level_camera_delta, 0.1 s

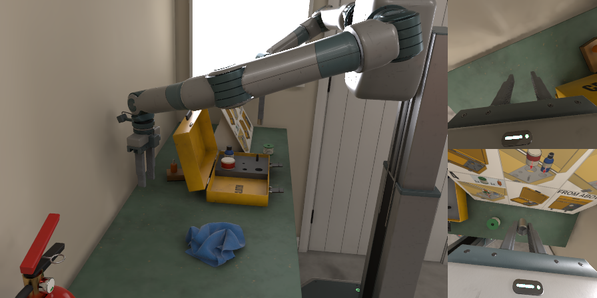R 191 594 1853, -1 100 1, 12 0 99, 27. L -234 613 1199, 1 100 0, 34 0 94, 47. Base. Camera 738, 1 38 92, 100 -3 0

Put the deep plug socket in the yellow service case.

R493491432500500500494 L500500500 B500500500
